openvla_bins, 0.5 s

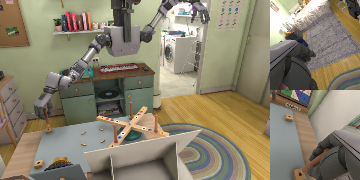R -512 155 1042, 0 93 37, -44 34 -83, 10, tips 15 34 124, 22 60 125, 5 59 125, -11 54 122, -30 55 109. L 470 -509 1345, 3 91 42, -46 -36 81, 96, tips 15 12 123, 26 -105 124, 5 -106 125, -16 -106 122, -40 -102 103. Base. Camera 678, -3 -91 -42

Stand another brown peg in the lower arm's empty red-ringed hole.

215 102 128 126 128 129 0 128 128 128 128 128 128 128 128 128 128 128 128 128 128 128 128 128 128 128 128 128 255 128 128 128 128 128 128 128 128 128 128 128 128 128 128 128 128 128 128
